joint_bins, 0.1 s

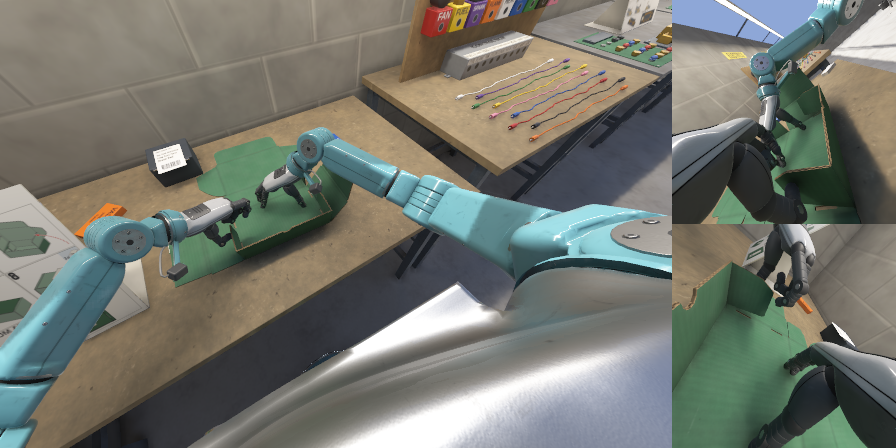R joints 55 20 -44 73 62 -64 -34, 585 -90 15, 3 3 -100, 47 88 4, 96, tips 15 -12 123, 21 104 125, 4 106 126. L joints 48 30 -49 98 66 -49 -22, 524 33 65, 14 -29 -95, -42 85 -32, 30, tips 16 -16 107, 16 -77 107, 6 -44 74. Torso joints 260. Base. Head -28 56. Camera 148 -34 522, 49 -26 -83, -47 -88 0

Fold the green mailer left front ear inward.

128 128 128 128 128 128 128 255 128 128 128 128 128 128 128 128 128 133 120 123 119 135 123 117 78 128 128 128 128 128 128 128 128 128 128 128 128 128 128 128
